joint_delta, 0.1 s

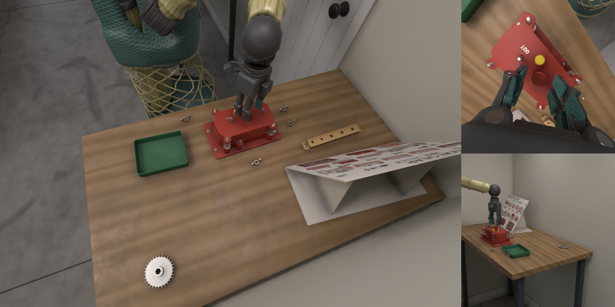R joints 131 -5 -83 110 51 -75 -61, 428 -684 135, -1 0 -100, 60 80 -1, 50. Torso joints 432. Base. Camera 370 -1129 672, 1 47 -88, 100 4 4

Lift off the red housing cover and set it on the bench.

R497501501502504502497500
